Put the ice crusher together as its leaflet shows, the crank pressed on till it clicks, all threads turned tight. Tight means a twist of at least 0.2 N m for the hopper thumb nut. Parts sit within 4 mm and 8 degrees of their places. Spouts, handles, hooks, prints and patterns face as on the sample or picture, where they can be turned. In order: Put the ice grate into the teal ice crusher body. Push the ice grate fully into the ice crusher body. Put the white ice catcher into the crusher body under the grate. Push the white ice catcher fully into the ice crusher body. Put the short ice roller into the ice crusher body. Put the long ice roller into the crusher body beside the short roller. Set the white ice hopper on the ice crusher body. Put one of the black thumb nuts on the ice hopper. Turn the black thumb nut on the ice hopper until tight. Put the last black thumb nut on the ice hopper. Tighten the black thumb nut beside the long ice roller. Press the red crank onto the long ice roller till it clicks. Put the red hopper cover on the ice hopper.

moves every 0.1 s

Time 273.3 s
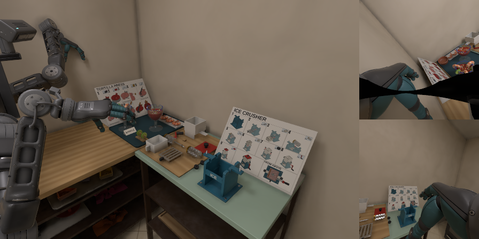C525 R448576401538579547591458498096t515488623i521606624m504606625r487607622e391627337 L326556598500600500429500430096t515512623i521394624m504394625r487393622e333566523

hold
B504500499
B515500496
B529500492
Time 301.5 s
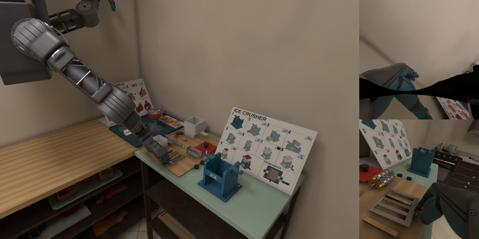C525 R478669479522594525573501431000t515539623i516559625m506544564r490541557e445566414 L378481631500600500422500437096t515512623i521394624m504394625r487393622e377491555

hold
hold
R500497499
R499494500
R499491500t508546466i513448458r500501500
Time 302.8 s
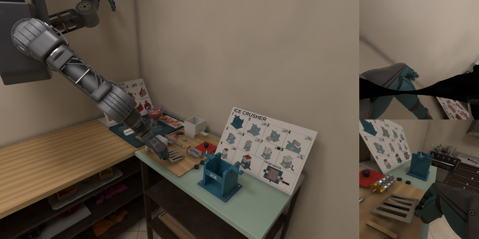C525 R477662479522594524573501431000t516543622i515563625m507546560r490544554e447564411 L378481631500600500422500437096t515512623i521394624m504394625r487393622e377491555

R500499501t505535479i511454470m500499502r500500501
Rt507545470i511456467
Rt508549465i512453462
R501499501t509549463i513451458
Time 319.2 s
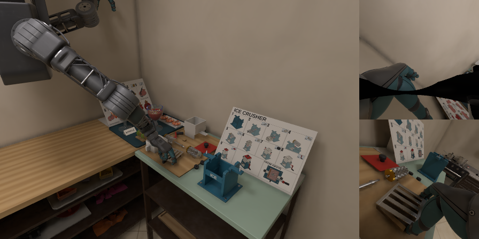C525 R480669484508599509584498445078t520505626i523601626m503596626r491535601e447565421 L378481631500600500422500437096t515512623i521394624m504394625r487393622e377491555

hold
R500498500
R500496500
R501493500
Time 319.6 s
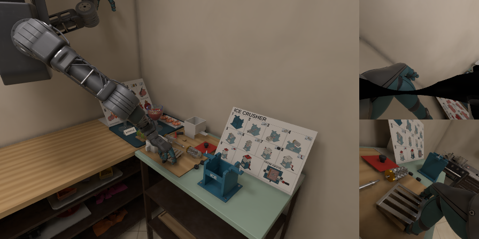C525 R480668484508599509584498445079t520505626i523601626m503597626r491536601e447565421 L378481631500600500422500437096t515512623i521394624m504394625r487393622e377491555

R501492500
R500493500e504494499
R500494500
hold
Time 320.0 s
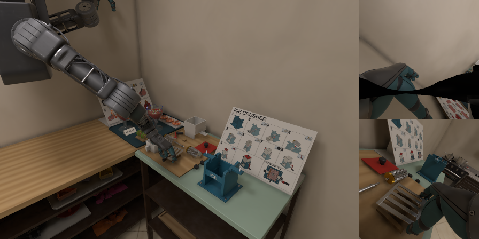C525 R480665484508599509584498445079t520505626i523601626m503597626r491536601e449563420 L378481631500600500422500437096t515512623i521394624m504394625r487393622e377491555

hold
hold
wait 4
R500494499
R500488496
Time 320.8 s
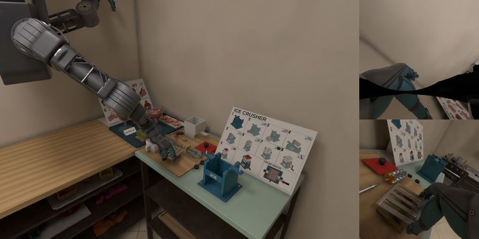C525 R480664483508599509584498445079t520505626i523601626m503597626r491536601e449563420 L378481631500600500422500437096t515512623i521394624m504394625r487393622e377491555

R502487483
R503490468499501500500
R504494455499502501500
R505496451499502501500
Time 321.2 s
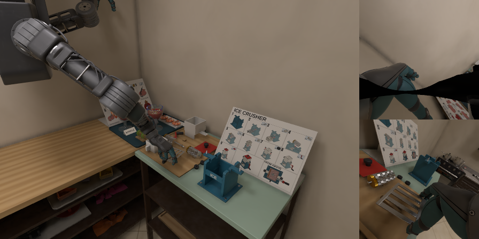C525 R481660470508599508583498444079t520505626i523601626m503597626r491536601e450558409 L378481631500600500422500437096t515512623i521394624m504394625r487393622e377491555

R506497448499502501500e500481466
R507497448499502501500e500480469
R511497449499502501500e498480470
R514497450499503501500e496481472
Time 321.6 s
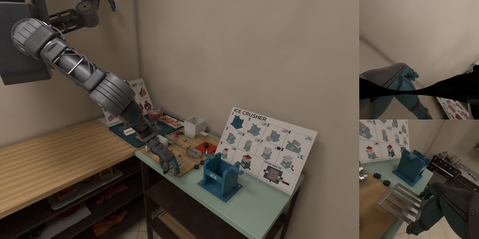C525 R485659448506600506581498441079t520505626i523601626m503597626r491536601e450550396 L378481631500600500422500437096t515512623i521394624m504394625r487393622e377491555

R519497451499503501500e496482476
R523497452498503501500e497483480
R527497455498502501500e497485484
R530496458499502501500e498487488
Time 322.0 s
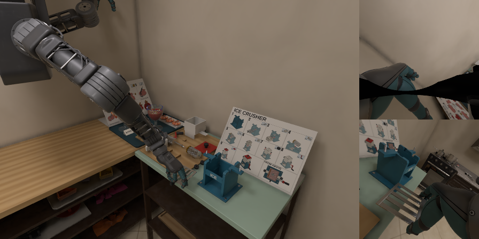C525 R495658428505600504579499438079t520505626i523601626m503597626r491536601e448543387 L378481631500600500422500437096t515512623i521394624m504394625r487393622e377491555

R534496461499503501500
R537497464498503501500
R537497469499502501500
R533497474499502501500
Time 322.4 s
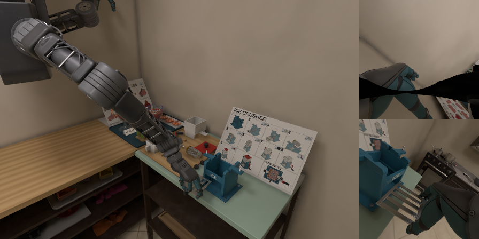C525 R510657414503600502577499436079t520505626i523601626m503597626r491536601e448541385 L378481631500600500422500437096t515512623i521394624m504394625r487393622e377491555

R525497481
R515498490499501500500
R507499496
hold
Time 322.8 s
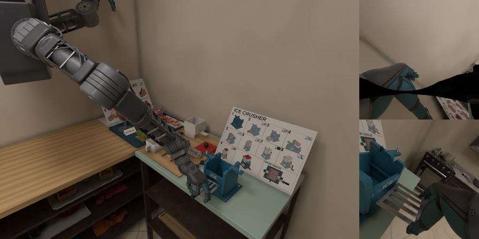C525 R515657410502600501576499435079t520505626i523601626m503597626r491536601e448541386 L378481631500600500422500437096t515512623i521394624m504394625r487393622e377491555

hold
R500499499
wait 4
R501500501501500500500
R502500502
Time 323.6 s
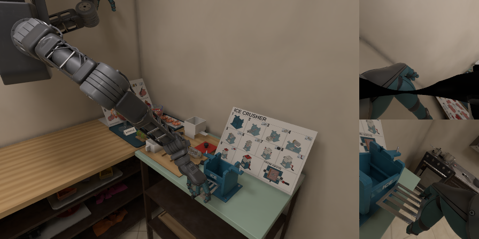C525 R515657410502600501576499435079t520505626i523601626m503597626r491536601e448541386 L378481631500600500422500437096t515512623i521394624m504394625r487393622e377491555

R503500503501500500500
R504500504501500500500
R504500504501500500500
R504500503501500500500
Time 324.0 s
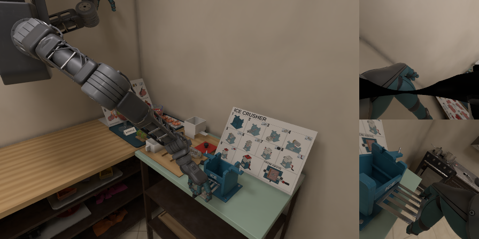C525 R517657412502600502576500435079t520505626i523601626m503597626r491536601e449542387 L378481631500600500422500437096t515512623i521394624m504394625r487393622e377491555

R503499501501501499500
R503499501502501499500
R501500502503501498500
R501500502503502497500
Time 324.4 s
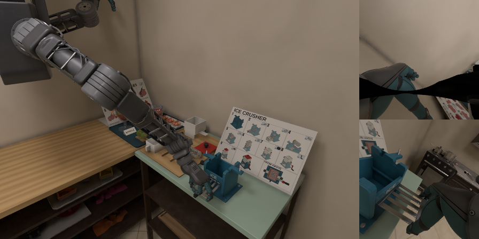C525 R518657412504600505575501433079t520505626i523601626m503597626r491536601e449542387 L378481631500600500422500437096t515512623i521394624m504394625r487393622e377491555

R500500503502502498500
R501499503502502498500
R502499504
R503499504
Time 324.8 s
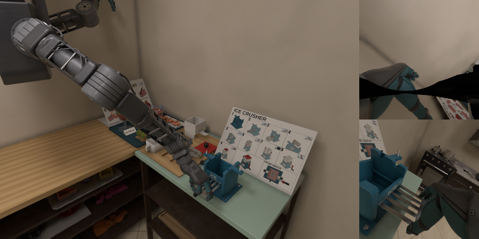C525 R518658414506600507573500432079t519505626i523601626m503597626r491536601e449542387 L378481631500600500422500437096t515512623i521394624m504394625r487393622e377491555

R504499505500501500500
R504499505
R503499504
R502499503
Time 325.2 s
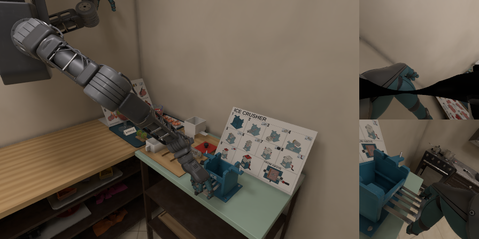C525 R519658415506600507573500431079t519505626i523601626m503597626r491536601e449543389 L378481631500600500422500437096t515512623i521394624m504394625r487393622e377491555

hold
hold
hold
R504499503
R508499507
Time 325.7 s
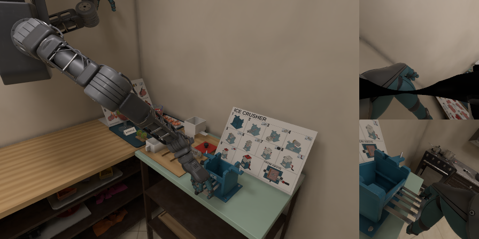C525 R520658416506600507572500431079t519505626i523601626m503597626r491536601e449544390 L378481631500600500422500437096t515512623i521394624m504394625r487393622e377491555

R511499510
R511499511e507504513
R512499511
R513499512
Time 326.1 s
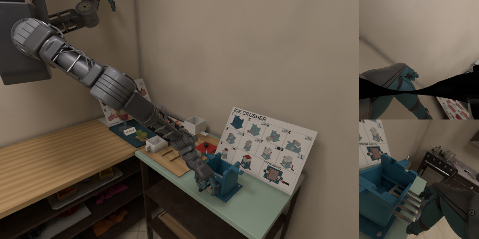C525 R525657421506600507573500431079t519505626i523601626m503597626r491536601e451545394 L378481631500600500422500437096t515512623i521394624m504394625r487393622e377491555

R512500512
R512499512
R511499510499501500500
R508500508
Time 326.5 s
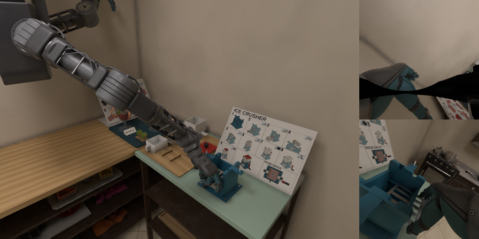C525 R530657425506600506572500431079t519505626i523601626m503597626r491536601e453548400 L378481631500600500422500437096t515512623i521394624m504394625r487393622e377491555

R504500505
R502499501
hold
hold
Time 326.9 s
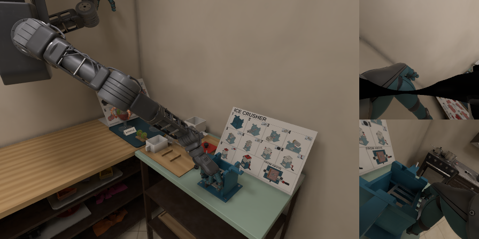C525 R531657426506600506572500431079t519505626i523601626m503597626r491536601e453549402 L378481631500600500422500437096t515512623i521394624m504394625r487393622e377491555

hold
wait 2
R501500501
hold
R502500502
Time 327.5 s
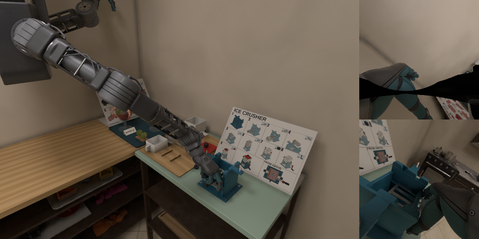C525 R531658427506600506572500431079t519505626i523601626m503597626r491536601e453549402 L378481631500600500422500437096t515512623i521394624m504394625r487393622e377491555

hold
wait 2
R501500501t500512500i500494501m500495500r500499499
Rt500501500i500499500m500499500r500501500
R502500501t500498500i500502499m500502500r500501500
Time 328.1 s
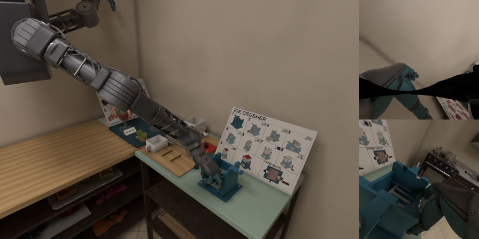C525 R531658427506600506572500430080t520505626i522601625m503597626r491535600e453550403 L378481631500600500422500437096t515512623i521394624m504394625r487393622e377491555

Rt500496500i501503499m500504500r500501501
Rt499490499m501507500r500498490
Rt497487497i502504499m502507499r500498479
R501499501500499500500i503504499m503505500r500501474
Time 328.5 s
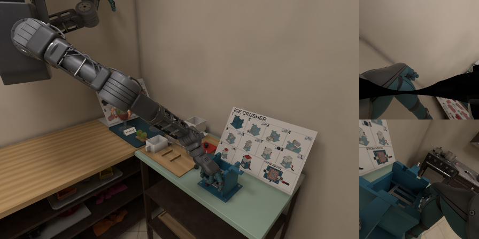C525 R531658427506600506572500430094t519495625i521603625m504604626r491534590e453550403 L378481631500600500422500437096t515512623i521394624m504394625r487393622e377491555

Rt497494498i504504498m502502499r500503482
Ri504503499r499504488
Rt499498500i504503499r499502495
Rt499499500i504503499m501500500r499502497
